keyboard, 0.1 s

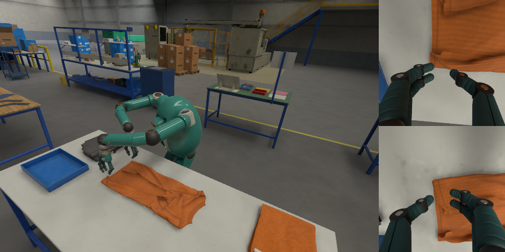R -395 821 1109, 0 100 0, 86 0 -50, 31, tips 0 -25 145, 12 23 146, -12 23 146. L -497 814 916, -6 100 -3, 87 4 -50, 30, tips 0 24 145, 12 -23 147, -12 -23 146. Base. Camera 909, 2 45 89, 100 -5 0

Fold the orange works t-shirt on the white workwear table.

R> d1 f1 L> a1 f1 s1 x1
